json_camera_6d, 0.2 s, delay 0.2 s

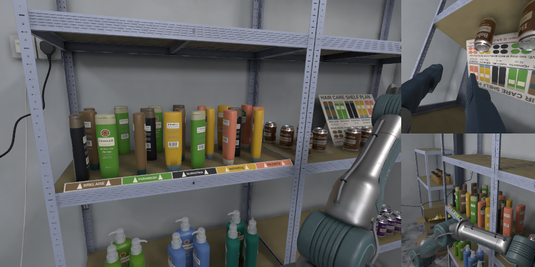R 951 -133 1020, 40 19 90, -90 -11 43, 52. Base. Camera 1333, 1 -98 -22
{"arm": {"position": [0.951, -0.133, 1.020], "rotation": [-0.178, 0.976, -0.129, -0.898, -0.107, 0.426], "gripper": 0.052}, "base": [0.000, 0.000, 0.000]}

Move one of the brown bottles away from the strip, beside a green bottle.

{"arm": {"position": [0.904, -0.135, 0.984], "rotation": [-0.152, 0.975, -0.160, -0.929, -0.085, 0.359], "gripper": 0.052}, "base": [0.000, 0.000, 0.000]}
